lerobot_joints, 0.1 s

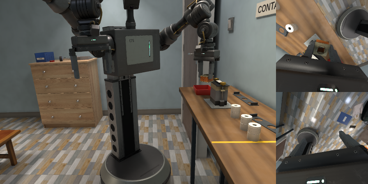R joints -23 136 20 106 -66 37 131, 447 -472 1065, 0 0 -100, 0 -100 0, 110. L joints 121 1 -121 84 -63 34 -102, 555 52 983, 0 0 -100, -100 9 0, 45. Torso joints 660. Base. Camera 1037 -747 1160, -76 60 -27, 63 78 -5
{"right_j1.pos": -22.6, "right_j2.pos": 135.9, "right_j3.pos": 19.5, "right_j4.pos": 105.9, "right_j5.pos": -66.3, "right_j6.pos": 36.7, "right_j7.pos": 131.1, "right_grip.pos": 100, "left_j1.pos": 121.0, "left_j2.pos": 1.0, "left_j3.pos": -120.8, "left_j4.pos": 84.3, "left_j5.pos": -63.1, "left_j6.pos": 33.7, "left_j7.pos": -102.2, "left_grip.pos": 41, "t1.pos": 659.6, "forward.pos": 0.0, "left.pos": 0.0, "turn_left.pos": 0.0}

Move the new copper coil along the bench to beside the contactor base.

{"right_j1.pos": -22.5, "right_j2.pos": 135.8, "right_j3.pos": 19.5, "right_j4.pos": 105.9, "right_j5.pos": -66.3, "right_j6.pos": 36.7, "right_j7.pos": 131.1, "right_grip.pos": 100, "left_j1.pos": 117.7, "left_j2.pos": -3.1, "left_j3.pos": -122.2, "left_j4.pos": 74.9, "left_j5.pos": -64.4, "left_j6.pos": 35.3, "left_j7.pos": -97.5, "left_grip.pos": 32, "t1.pos": 659.6, "forward.pos": 0.0, "left.pos": 0.0, "turn_left.pos": 0.0}
